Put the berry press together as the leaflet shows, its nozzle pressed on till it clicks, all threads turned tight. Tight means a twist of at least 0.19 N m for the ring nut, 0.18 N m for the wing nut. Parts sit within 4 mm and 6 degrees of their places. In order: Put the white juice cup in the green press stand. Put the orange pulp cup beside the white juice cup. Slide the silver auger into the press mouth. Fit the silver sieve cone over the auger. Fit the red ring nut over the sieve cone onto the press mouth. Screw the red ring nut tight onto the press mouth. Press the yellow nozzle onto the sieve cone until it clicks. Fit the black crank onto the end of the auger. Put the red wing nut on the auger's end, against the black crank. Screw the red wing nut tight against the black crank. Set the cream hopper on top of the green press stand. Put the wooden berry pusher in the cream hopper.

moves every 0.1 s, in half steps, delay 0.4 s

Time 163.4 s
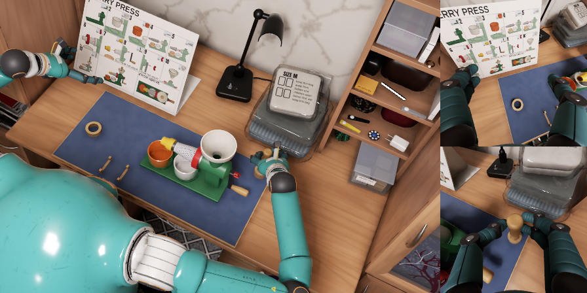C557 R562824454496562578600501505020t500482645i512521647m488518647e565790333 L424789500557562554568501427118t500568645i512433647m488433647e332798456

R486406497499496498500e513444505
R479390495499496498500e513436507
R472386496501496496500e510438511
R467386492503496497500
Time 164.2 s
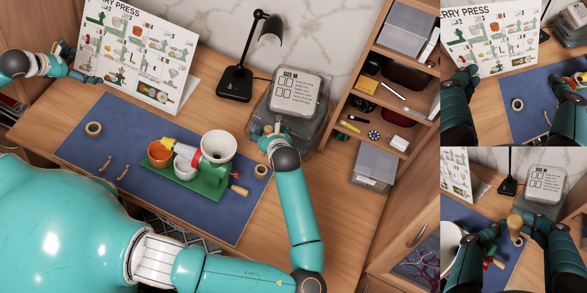C557 R555787453495562579600497509020t500482645i512521647m488518646e569771335 L424789500557562554568501427118t500568645i512433647m488433647e332798456

R417432470500486500500t500511496i500490497
R409466468498486501500
R413492469497486503500t500509497i500492497m500494498
R432506476499488504500t500507498i500493498m500495499
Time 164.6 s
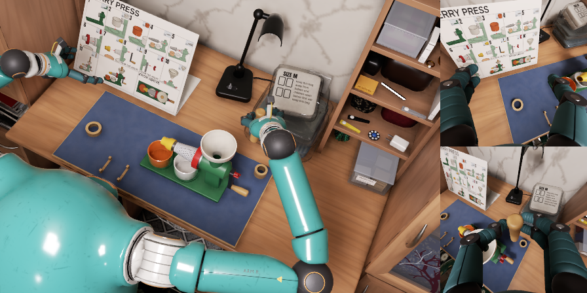C557 R544765448492560579599495514020t500482645i512521646m488518646e569761337 L424789500557561554568501427118t500568645i512433647m488433647e332798456

R455508483500490502500
R477508493
hold
hold
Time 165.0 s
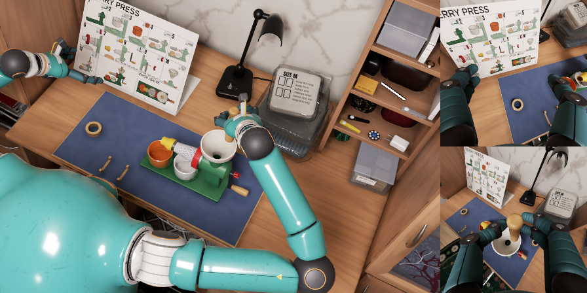C557 R526761442484561577597497523020t500482645i512521646m488518646e569758338 L424789500557562554568501427118t500568645i512433647m488433647e332798456

hold
R501516502498500501500
R501536504496500501500
R500558502
R500566500
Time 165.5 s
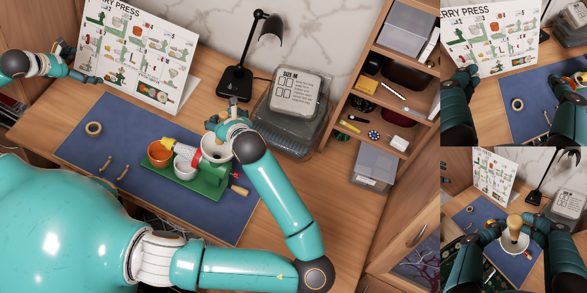C557 R523762441482562577597497525020t500482646i512521646m488518647e569758339 L424789500557561554568501427118t500568645i512433647m488433647e332798456

R498560500
R498546500
R500536500
R500530500
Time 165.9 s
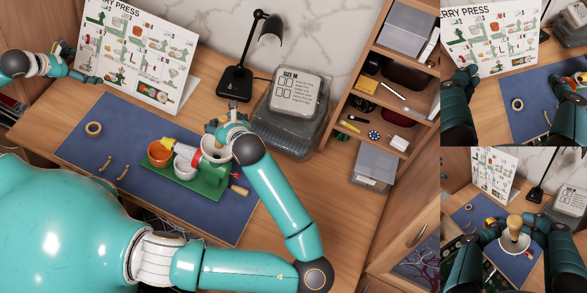C557 R523771441482563575597498525020t500482646i512521646m488518647e569762337 L424789500557562554568501427118t500568645i512433647m488433647e332798456

R500534500
R500538498
R500534498
R500524500
